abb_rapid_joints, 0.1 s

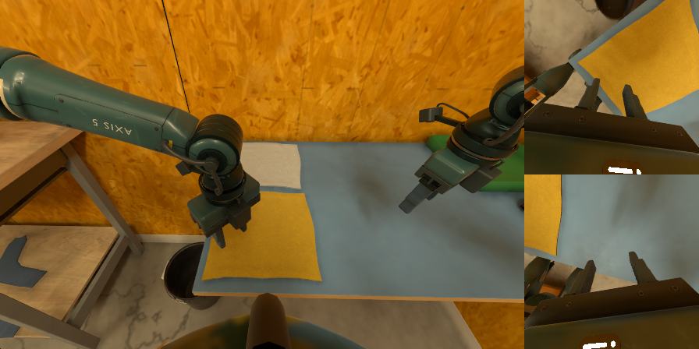R joints 96 73 -81 122 -83 94 20, 388 -293 955, 12 7 -99, 50 -87 0, 60. L joints 116 26 -112 122 -77 71 -46, 344 67 898, 4 2 -100, 70 -71 2, 42. Torso joints 309. Base. Camera 114 2 1246, 76 2 -65, 2 -100 0
T_ROB_R: MoveAbsJ [95.6,72.7,-80.7,121.6,-83.5,94.3,19.6], vmax, fine, tool0;
T_ROB_R: g_MoveTo 60.4;
T_ROB_L: MoveAbsJ [116.1,25.7,-112.0,122.1,-77.0,70.8,-45.6], vmax, fine, tool0;
T_ROB_L: g_MoveTo 41.8;
Set_torso [309.4];
Set_base [0.0,0.0,0.0];

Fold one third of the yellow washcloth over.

T_ROB_R: MoveAbsJ [94.3,70.3,-81.0,124.6,-83.3,92.5,14.9], vmax, fine, tool0;
T_ROB_R: g_MoveTo 55.4;
T_ROB_L: MoveAbsJ [116.3,27.6,-113.6,123.7,-77.0,68.6,-39.0], vmax, fine, tool0;
Set_base [-0.1,-0.1,0.0];
